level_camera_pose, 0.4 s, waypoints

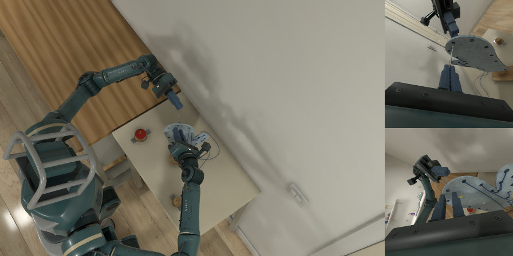R -10 1414 643, -25 30 92, 71 70 -3, 15. L -8 1413 753, 60 30 -74, -42 91 3, 1. Base. Camera 1754, 3 91 42, 100 -3 0
R498853411475530592571570497015 L498853438560530426458591503001 B500500500

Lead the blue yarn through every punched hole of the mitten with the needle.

R497853411 L498853436561530426458591502000
